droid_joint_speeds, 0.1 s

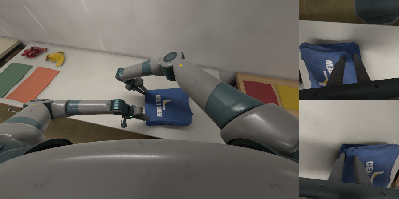R joints 72 -14 -119 56 80 -91 -103, 565 35 904, 2 -53 -85, 2 -85 53, 26. L joints 41 41 -91 125 42 -53 87, 347 29 905, 2 -54 -84, -2 84 -54, 26. Torso joints 921. Base. Head 0 62. Camera 121 2 1626, 47 0 -88, 0 -100 0

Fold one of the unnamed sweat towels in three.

[0.08, -0.03, 0.05, 0.04, 0.05, -0.08, 0.01, 0.80, 0.07, 0.11, 0.01, 0.15, 0.07, -0.04, 0.02, 0.80, 0.002, 0.000, 0.000, 0.00, 0.00, 0.00]
